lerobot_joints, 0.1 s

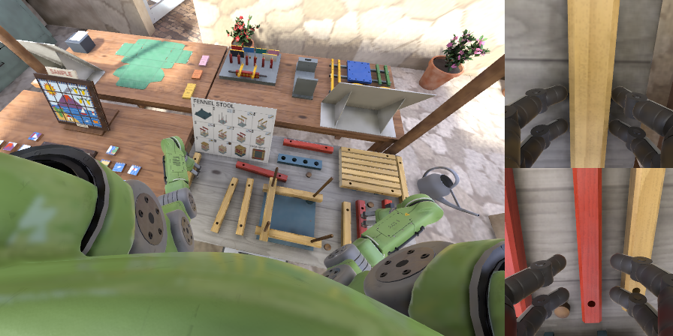R joints 47 -15 39 70 142 115 5, 330 -463 97, 0 1 -100, 0 100 1, 41, tips 19 -29 146, 18 28 146, -18 28 146, -18 -28 146. L joints 32 3 25 51 151 94 30, 427 417 19, 0 0 -100, 0 100 0, 41, tips 19 29 147, 18 -29 147, -18 -29 146, -18 29 146. Torso joints 820. Base. Camera 93 12 905, 43 9 -90, 20 -98 0
{"right_j1.pos": 47.3, "right_j2.pos": -15.1, "right_j3.pos": 38.9, "right_j4.pos": 70.1, "right_j5.pos": 142.3, "right_j6.pos": 115.2, "right_j7.pos": 4.5, "right_grip.pos": 32, "right_thumb_x.pos": 18.7, "right_thumb_y.pos": -28.6, "right_thumb_z.pos": 146.3, "right_index_x.pos": 18.4, "right_index_y.pos": 28.2, "right_index_z.pos": 146.1, "right_middle_x.pos": -18.4, "right_middle_y.pos": 28.4, "right_middle_z.pos": 146.2, "right_ring_x.pos": -18.4, "right_ring_y.pos": -28.5, "right_ring_z.pos": 146.4, "left_j1.pos": 32.3, "left_j2.pos": 2.7, "left_j3.pos": 24.8, "left_j4.pos": 51.3, "left_j5.pos": 151.5, "left_j6.pos": 94.2, "left_j7.pos": 29.6, "left_grip.pos": 33, "left_thumb_x.pos": 18.5, "left_thumb_y.pos": 28.6, "left_thumb_z.pos": 146.6, "left_index_x.pos": 18.4, "left_index_y.pos": -28.6, "left_index_z.pos": 146.6, "left_middle_x.pos": -18.4, "left_middle_y.pos": -28.7, "left_middle_z.pos": 146.3, "left_ring_x.pos": -18.4, "left_ring_y.pos": 28.6, "left_ring_z.pos": 146.5, "t1.pos": 819.6, "forward.pos": 0.0, "left.pos": 0.0, "turn_left.pos": 0.0}

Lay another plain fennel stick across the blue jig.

{"right_j1.pos": 47.9, "right_j2.pos": -15.3, "right_j3.pos": 40.1, "right_j4.pos": 70.2, "right_j5.pos": 141.4, "right_j6.pos": 116.7, "right_j7.pos": 2.6, "right_grip.pos": 33, "right_thumb_x.pos": 18.7, "right_thumb_y.pos": -27.8, "right_thumb_z.pos": 146.6, "right_index_x.pos": 18.4, "right_index_y.pos": 27.9, "right_index_z.pos": 146.3, "right_middle_x.pos": -18.4, "right_middle_y.pos": 27.8, "right_middle_z.pos": 146.3, "right_ring_x.pos": -18.4, "right_ring_y.pos": -28.1, "right_ring_z.pos": 146.3, "left_j1.pos": 32.3, "left_j2.pos": 2.7, "left_j3.pos": 24.8, "left_j4.pos": 51.4, "left_j5.pos": 151.5, "left_j6.pos": 94.2, "left_j7.pos": 29.6, "left_grip.pos": 30, "left_thumb_x.pos": 18.5, "left_thumb_y.pos": 26.0, "left_thumb_z.pos": 146.6, "left_index_x.pos": 18.4, "left_index_y.pos": -25.6, "left_index_z.pos": 146.6, "left_middle_x.pos": -18.4, "left_middle_y.pos": -26.8, "left_middle_z.pos": 146.3, "left_ring_x.pos": -18.4, "left_ring_y.pos": 26.2, "left_ring_z.pos": 146.5, "t1.pos": 819.7, "forward.pos": -0.1, "left.pos": 0.0, "turn_left.pos": 0.0}
